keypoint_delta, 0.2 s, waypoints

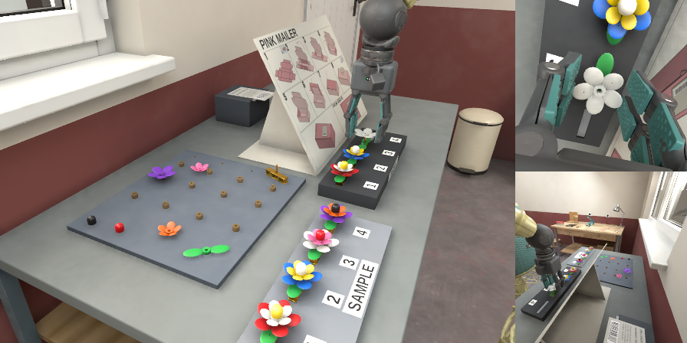R 239 331 807, 0 100 0, -89 0 46, 51. Base. Camera 404, 0 48 88, 100 -1 0

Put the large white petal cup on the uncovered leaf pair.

R500503499496501503504501499
